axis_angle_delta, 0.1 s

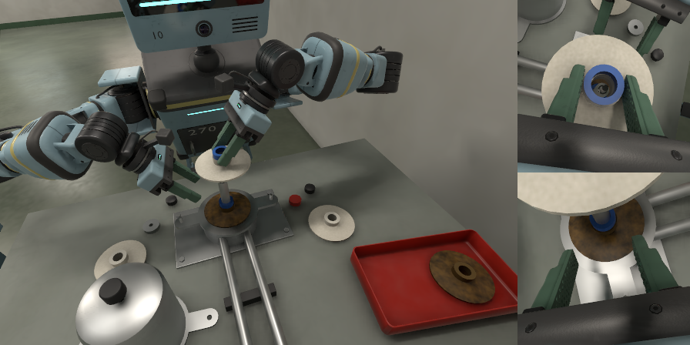R 447 -101 160, 4 63 -77, 100 -7 0, 56. L 461 -27 248, 5 -64 -77, -100 -9 0, 39. Base. Camera 908 -59 571, -73 18 -65, 28 96 -5

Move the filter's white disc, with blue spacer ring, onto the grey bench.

right position: 0.4 3.7 -2.5; rotation: 0.90 -0.43 -0.01 0.6
left position: 3.1 2.3 -0.9; rotation: -0.36 -0.26 -0.89 1.1; gripper: 2.9
base: 0.0 0.0 0.0
